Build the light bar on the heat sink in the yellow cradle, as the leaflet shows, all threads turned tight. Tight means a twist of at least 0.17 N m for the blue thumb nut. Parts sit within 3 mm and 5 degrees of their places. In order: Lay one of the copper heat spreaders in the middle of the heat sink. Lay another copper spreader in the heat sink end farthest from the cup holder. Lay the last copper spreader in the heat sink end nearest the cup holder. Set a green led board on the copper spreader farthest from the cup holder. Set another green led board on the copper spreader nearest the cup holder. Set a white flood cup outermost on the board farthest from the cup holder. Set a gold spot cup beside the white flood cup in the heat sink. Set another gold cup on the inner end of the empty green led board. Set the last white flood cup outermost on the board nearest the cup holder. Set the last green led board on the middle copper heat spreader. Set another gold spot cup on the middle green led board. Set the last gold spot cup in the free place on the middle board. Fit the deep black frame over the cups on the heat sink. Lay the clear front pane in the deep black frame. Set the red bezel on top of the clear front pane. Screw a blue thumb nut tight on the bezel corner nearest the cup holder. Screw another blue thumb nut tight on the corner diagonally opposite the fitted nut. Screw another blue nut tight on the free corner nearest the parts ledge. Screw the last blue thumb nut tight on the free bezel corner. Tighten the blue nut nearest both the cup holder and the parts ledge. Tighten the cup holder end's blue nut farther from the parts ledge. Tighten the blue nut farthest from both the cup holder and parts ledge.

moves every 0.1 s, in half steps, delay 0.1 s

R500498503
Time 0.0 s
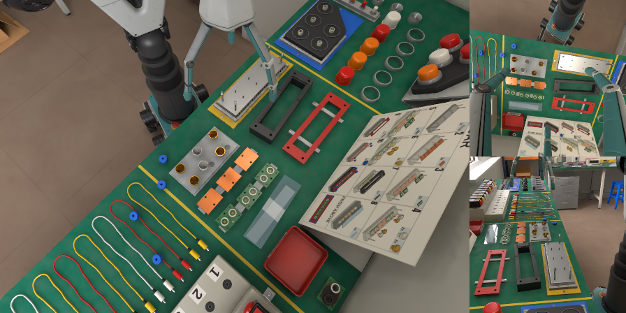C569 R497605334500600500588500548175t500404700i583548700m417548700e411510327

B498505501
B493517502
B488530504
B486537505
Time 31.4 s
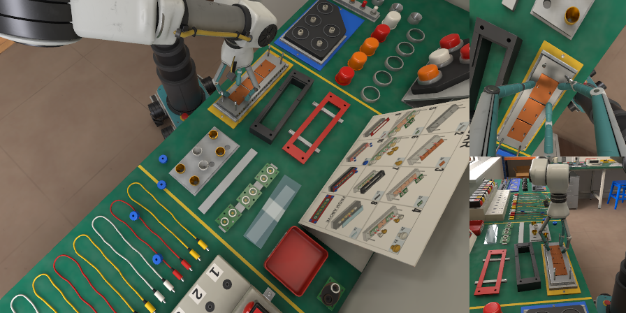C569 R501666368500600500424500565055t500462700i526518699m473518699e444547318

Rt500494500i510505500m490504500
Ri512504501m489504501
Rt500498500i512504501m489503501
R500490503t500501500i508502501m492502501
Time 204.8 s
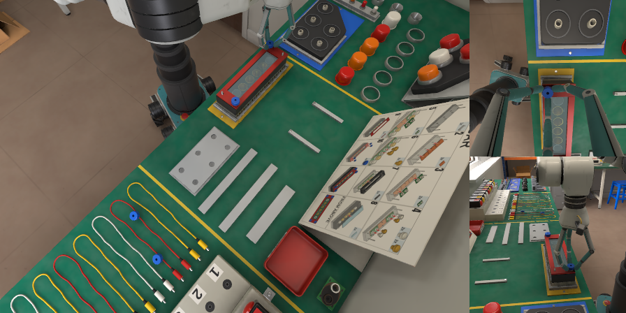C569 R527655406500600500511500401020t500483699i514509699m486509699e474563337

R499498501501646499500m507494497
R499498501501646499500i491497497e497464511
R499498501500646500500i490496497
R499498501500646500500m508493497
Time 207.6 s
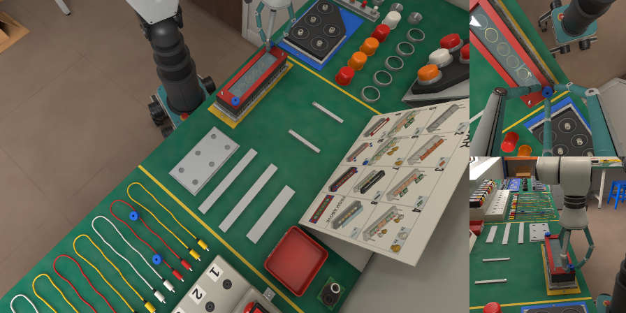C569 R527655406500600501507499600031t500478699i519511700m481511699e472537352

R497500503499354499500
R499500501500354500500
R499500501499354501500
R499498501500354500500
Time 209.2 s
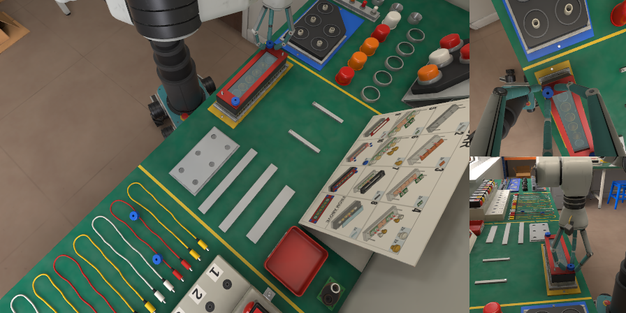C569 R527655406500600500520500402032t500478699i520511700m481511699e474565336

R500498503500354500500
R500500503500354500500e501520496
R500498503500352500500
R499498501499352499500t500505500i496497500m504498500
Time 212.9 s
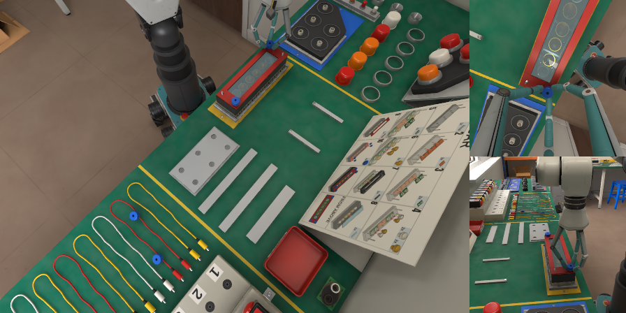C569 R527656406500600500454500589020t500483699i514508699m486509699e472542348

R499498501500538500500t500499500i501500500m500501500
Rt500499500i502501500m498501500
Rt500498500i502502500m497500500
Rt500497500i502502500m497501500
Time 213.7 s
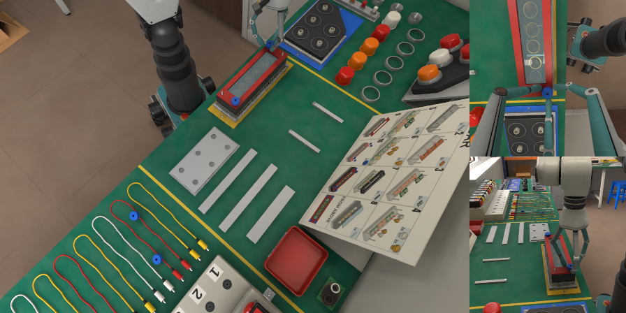C569 R527655406500600500468500595030t500478699i519510699m482512699e472541349

R500498503500420500500i500501500m499499500
R499500501500390500500m499500500
R500500500499378499500
R500498500499376499500
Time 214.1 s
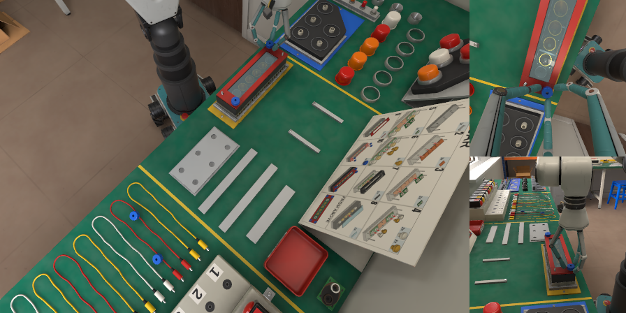C569 R527656406500600500419500559031t500478699i519511699m481511699e473546345

R500498500499376499500t500502500i498499500m502498500
R499498501500376500500t500504500i496498500m504497500
R500500503500382500500t500504500e503532483
R500500503500414500500t500504500i496498500m504498500
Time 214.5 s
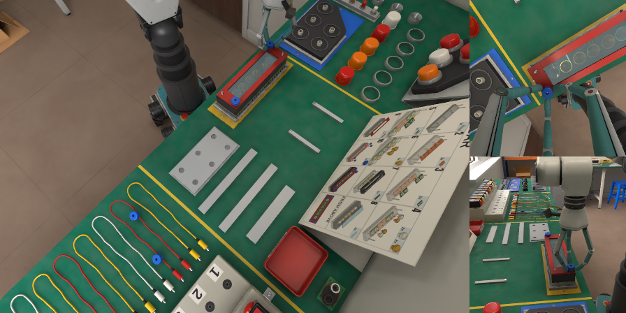C569 R527656406500600500400500501024t500481699i516509699m484509699e473553341

Rt500501500i500499500m501500500
Rt500505499i494496498m507496498
Rt500509497i488493496m512493496
Rt500510496i487492495m513492495
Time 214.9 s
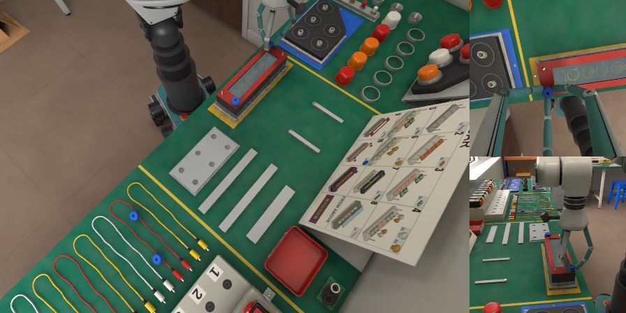C569 R527656406500600500402500481020t500483699i514508699m486508699e473554341

hold
R500498503500508500500i489493496
R500498503500520500500
R500496503500532500500
R499496501500540500500
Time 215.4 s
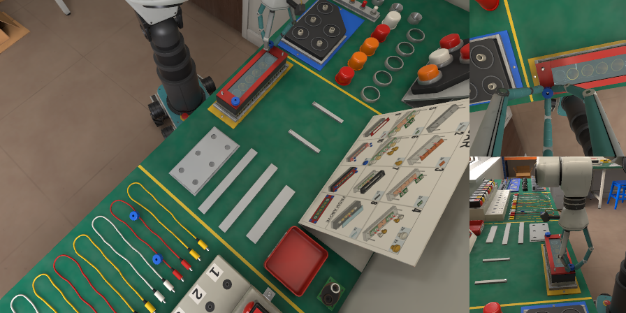C569 R527656406500600500401500490019t500484698i514507699m487509699e473553341

R499498501500544500500
R499498501499544499500t500508498i487496495m510490495
R499498501499544499500t500510497i484496494m511488494
R499498501500544500500t500511497i481496494m513487494
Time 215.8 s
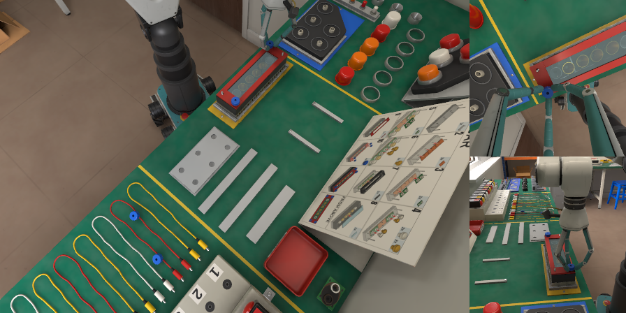C569 R527656406501600500402501518019t500484698i516505699m488510699e473551342

R500498500500544500500t500513496i479496493m514485493
R500496500500544500500i478498493
R499496501500544500500i477499493m513484493
R499498501500544500500t500512496m512483493
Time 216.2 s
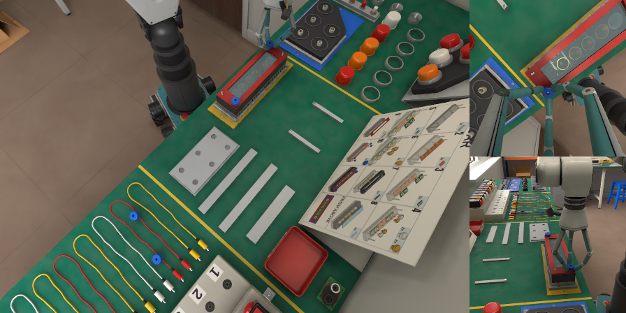C569 R527656406500600500408500539019t500484698i516504699m488510699e473549343

R499498501500546500500i477500493m512482493
R499498501500546500500
R499496501500546500500i476502492m512481493
R499496501500544500500
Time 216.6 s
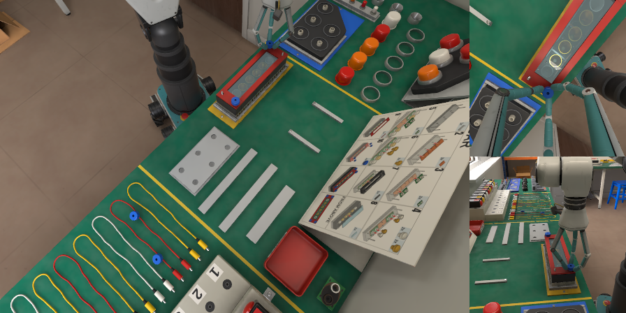C569 R527656406500600500421500561019t500484698i516505699m488510699e473547345

R497496503500544500500
R499498504500544500500i476503493m512480493
R500498503500538500500
Ri481497494m511479492
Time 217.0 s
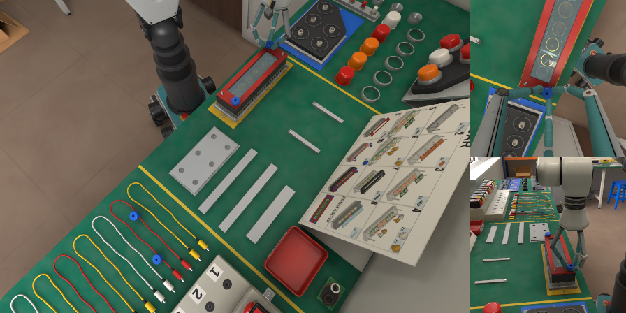C569 R527656406500600500438500579018t500484698i512509698m488510699e473544346

hold
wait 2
Rt500507498i490499497m506491497
Rt500501500i499500500m500500501
Rt500499500i501501500m499500500
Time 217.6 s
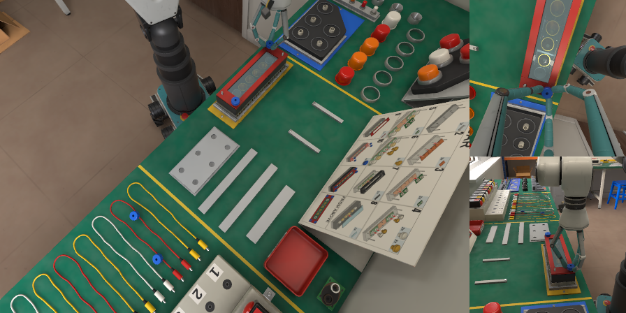C569 R527656406500600500442500581020t500483699i514508698m488512699e472544347

Rt500498500i501501500m498500500
Rt500498500i501502500m497500500
Rt500497500i501502500m497500500
Rm497501500
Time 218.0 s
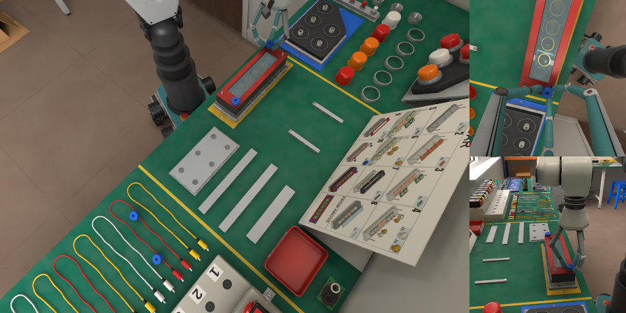C569 R527656406500600500442500581025t500480699i515510699m485512699e473544347

Rt500499500i502501500
Rt500499500i503501500m497500500
Rt500499501i503501501m497500500
Rt500498501i503501501m497499500
hold
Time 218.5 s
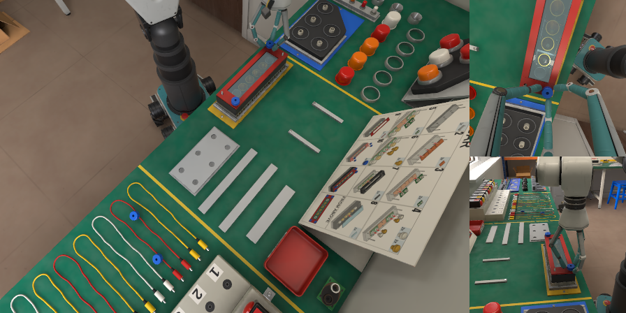C569 R527656406500600500442500582032t500477699i519511699m480512699e473544347

hold
R499480501
R494460494500498500500
R475450468500488500500
R452454437500476500500
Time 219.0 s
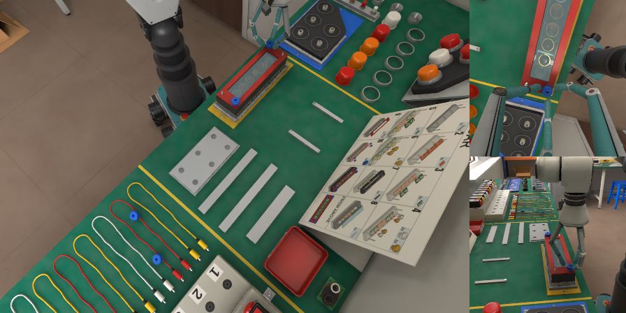C569 R525650403500600500439500579033t500477700i520512700m480512699e470542345

R431470411500464500500
R419484394500458500500
R413494388499456501500
R412498384499456501500e390510407
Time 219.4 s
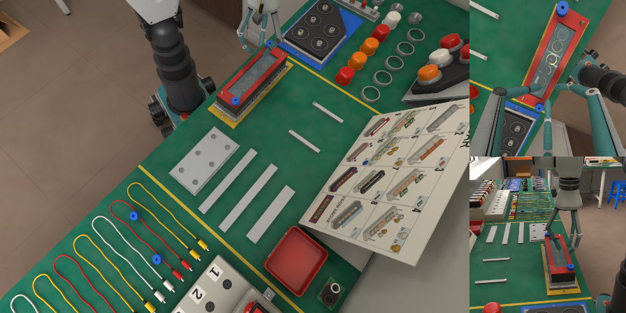C569 R514647388501600500424500565033t500477700i520511700m480512699e455540329

R413498385499454501500e383512414
R413498385499454501500
R415500387499454501500
R415498387499456501500
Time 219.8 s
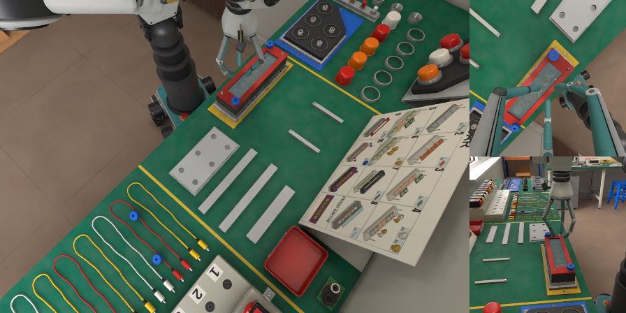C569 R499647368501600500410501543033t500477700i520511700m480512699e434543315

R416498388499456501500
R415498387499456501500e362532456
R415500387499454501500e358530466
R415498387499454501500
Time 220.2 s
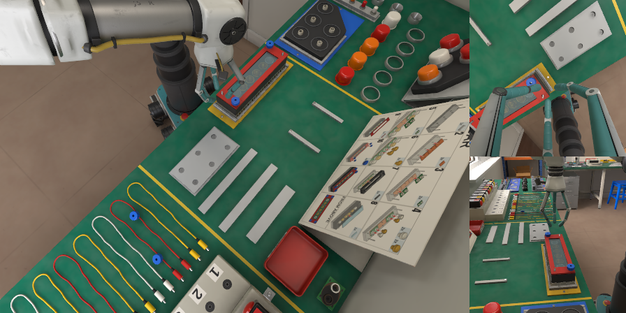C569 R485647348501600500402501518033t500477700i520511700m480512699e410548306

R416498388499454501500
R415498387499454501500
R416498385499454501500e370538502
R415498387499454501500
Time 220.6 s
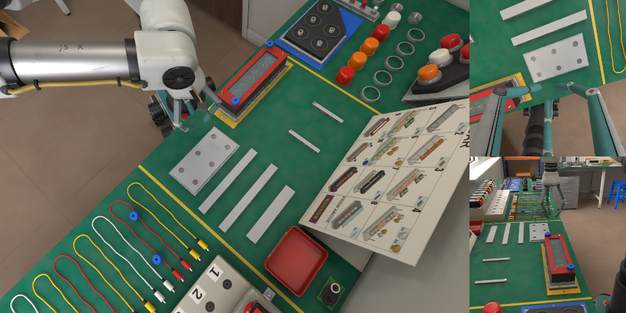C569 R468647326501600501401501488033t500477700i520511700m480512699e386555304

R416498388499454501500
R416498388499456501500
R417498387499456501500e403534523
R415498387499456501500e410528527
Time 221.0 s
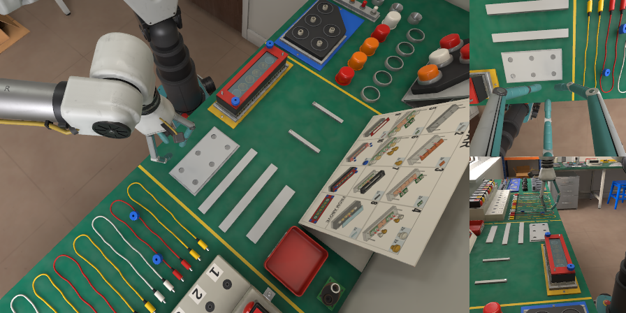C569 R456647309500600501406501466033t500477700i520511700m480512699e368561307

R415500387497456500500
R415504387497458500500
R416514388497456500500
R420528392499454501500
